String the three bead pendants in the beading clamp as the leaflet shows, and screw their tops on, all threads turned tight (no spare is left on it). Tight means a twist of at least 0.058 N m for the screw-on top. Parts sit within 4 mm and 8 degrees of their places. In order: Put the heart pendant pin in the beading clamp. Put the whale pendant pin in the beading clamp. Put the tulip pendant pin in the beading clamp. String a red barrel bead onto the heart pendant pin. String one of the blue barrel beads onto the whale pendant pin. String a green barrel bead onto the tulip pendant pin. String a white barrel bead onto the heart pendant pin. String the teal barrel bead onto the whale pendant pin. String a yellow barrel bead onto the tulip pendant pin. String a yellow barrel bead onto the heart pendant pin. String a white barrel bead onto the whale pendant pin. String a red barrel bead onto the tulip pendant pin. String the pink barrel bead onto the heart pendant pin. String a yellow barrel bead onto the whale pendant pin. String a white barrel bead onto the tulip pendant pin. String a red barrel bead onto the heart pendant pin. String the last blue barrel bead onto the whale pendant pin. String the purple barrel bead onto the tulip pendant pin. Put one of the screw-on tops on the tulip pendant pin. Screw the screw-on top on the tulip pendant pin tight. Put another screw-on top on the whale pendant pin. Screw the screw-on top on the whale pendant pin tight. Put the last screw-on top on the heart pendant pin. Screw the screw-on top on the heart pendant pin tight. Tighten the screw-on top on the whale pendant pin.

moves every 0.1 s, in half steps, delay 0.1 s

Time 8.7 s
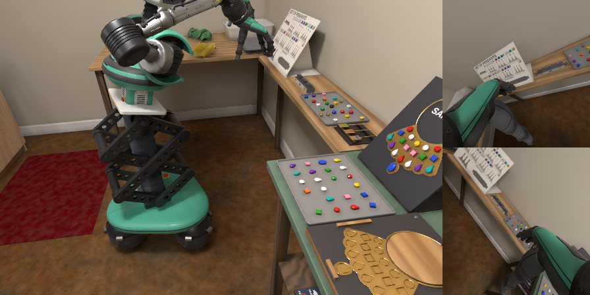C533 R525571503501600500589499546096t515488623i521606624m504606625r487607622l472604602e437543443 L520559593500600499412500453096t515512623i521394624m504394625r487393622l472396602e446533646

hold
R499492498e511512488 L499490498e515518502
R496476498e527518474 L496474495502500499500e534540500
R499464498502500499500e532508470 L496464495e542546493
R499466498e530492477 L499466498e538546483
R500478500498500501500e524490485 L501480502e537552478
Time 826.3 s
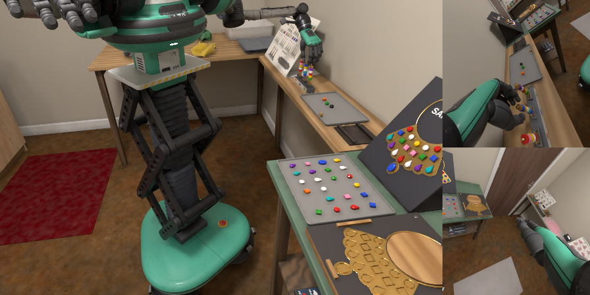C533 R444517354501600500570499428029t555604574i527643597m505653602r482645597l460623585e354500403 L595603581501600499450501587026t515474625i521433626m504433625r487433622l472431609e505551579

L500500500500438500500
L500500500499450498500
L500500500499466498500t500495500i500504500m500503500r500503500l500503500
L500500500500484500500t500493500i500507500m500505500r500506500l500505500
Lt500493500m500505500
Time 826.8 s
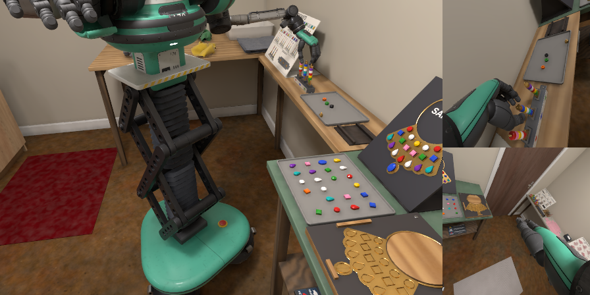C533 R444517354501600500570499428029t555604574i527643597m505653602r482645597l460623585e354500403 L595603581501600499417501556022t515472625i521435626m504435625r487434622l472433609e496555578

Lt500494500i500507500m500505500r500506500l500504500
L500500500500500500500t500494500i500507500m500505500r500506500l500504500
Lt500496500i500507500m500505500r500506500l500504500
Lt500499499i500502499m500505500r500506500l500504500
Lm500505500r500506500l500504500
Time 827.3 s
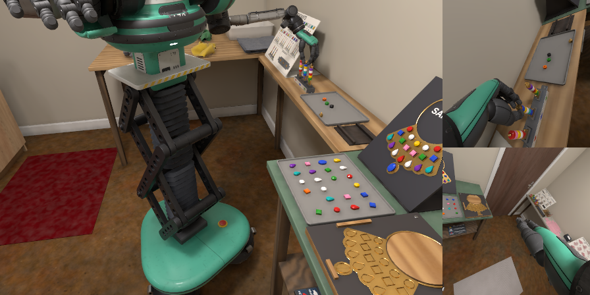C533 R444517354501600500570499428029t555604574i527643597m505653602r482645597l460623585e354500403 L595603581501600499417501555009t515466626i521442627m504443625r487444622l472440609e495555578

L500502500t500499499m500505500l500504500
Lt500495499i500505499m500500499r500504500l500506500
Lt501488497i500509498m500501499l500506500
L500500500500504500500t502482494i499512496m500502498
L498500501500510500500t502486496i499510497m500502499
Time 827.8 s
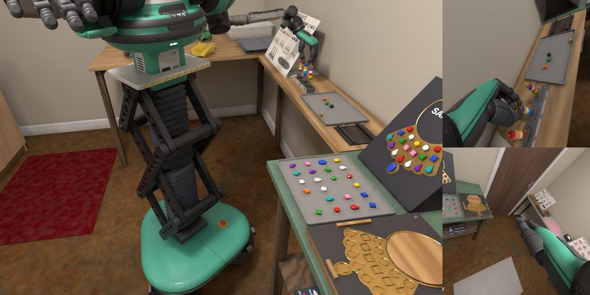C533 R444517354501600500570499428029t555604574i527643597m505653602r482645597l460623585e354500403 L595603581501600499417501555006t515465625i522442626m504446625r487450622l472447609e496555578

L500500500500518500500i499511496
L500500500500528500500m501502499
L500500500500534500500t501488496i499512496e531484508
L502500499500538500500
L503500500500538500500
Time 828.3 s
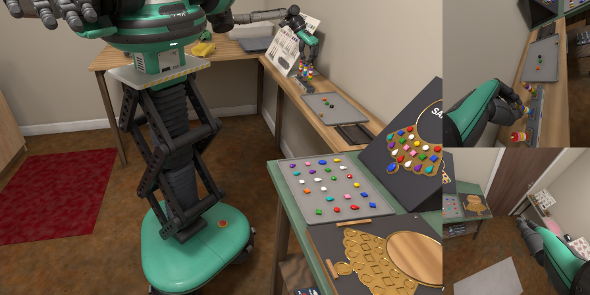C533 R444517354501600500570499428029t555604574i527643597m505653602r482645597l460623585e354499404 L595603581501600499432501573005t515464625i522442627m504447625r487450622l472449609e502552579

L503500500500536500500
L502500499501536502500
L499500498501536502500
L500500500500536500500
L500500500500536500500
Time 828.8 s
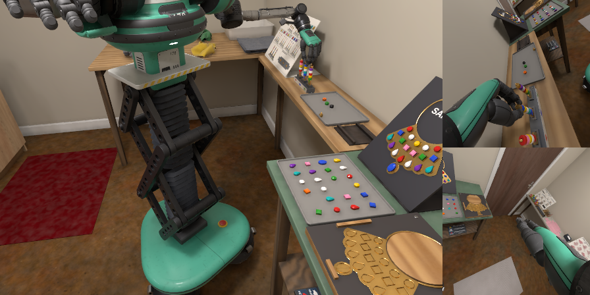C533 R444517354501600500570500428029t555604574i527643597m505653602r482645597l460623585e354499404 L595603581501600499461501592005t515464625i521442627m504447624r487450622l472449609e512549579

L502500499500538500500
L502498499500538500500
L500498500500532500500
L500500500501524502500
L500500500501514502500
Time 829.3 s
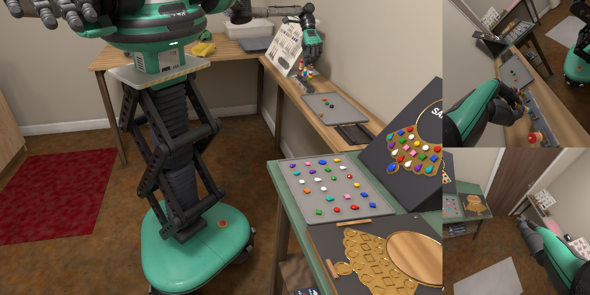C533 R444517354501600500570499428029t555604574i527643597m505653602r482645597l460623585e354499404 L595603581501600499493501600005t515464625i521442627m504447625r487450622l472449609e521545578

L500498500
hold
L500500500500500500500
hold
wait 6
L501498502500502500500t501490497i499510497
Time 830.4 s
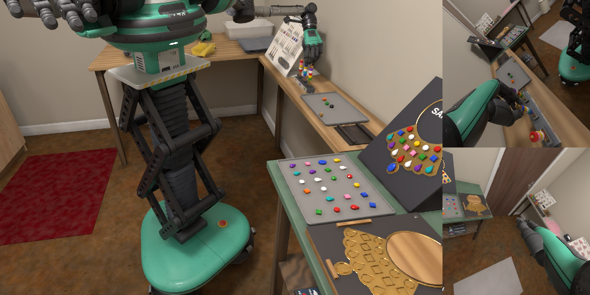C533 R444517354501600500570499428029t555604574i527643597m505653602r482645597l460623585e354499404 L595603581501600499497501600005t515464625i521442627m504447625r487450622l472449609e522545578

Lt500496499i500504499m500501500
L501498502t500501500i500499500m500499500
Lt500501500r500498500l500498500
Lt500502500i500498500m500498500r500497500l500497500
Lt500502500i500498500m500497500r500496500l500496500
